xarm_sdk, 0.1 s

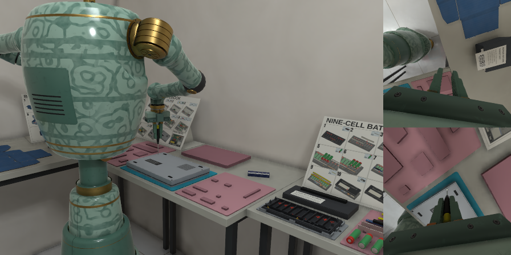R 441 -2 119, 0 0 -100, 75 -66 0, 14. L 264 387 199, 1 0 -100, 76 64 1, 22. Base. Camera -842 -786 506, 88 42 -22, 43 -90 1
right.set_servo_cartesian([441.2, -2.2, 119.3, 179.9, 0.0, 49.0])
right.set_gripper_position(106)
left.set_servo_cartesian([264.3, 386.5, 199.1, 179.7, 0.2, 130.2])
left.set_gripper_position(172)
base.move(0.0, 0.0, 0.0)

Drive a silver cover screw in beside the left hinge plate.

right.set_servo_cartesian([441.1, -1.0, 116.9, 179.5, 0.3, 64.0])
right.set_gripper_position(3)
left.set_servo_cartesian([264.4, 386.7, 199.1, 179.7, 0.2, 130.2])
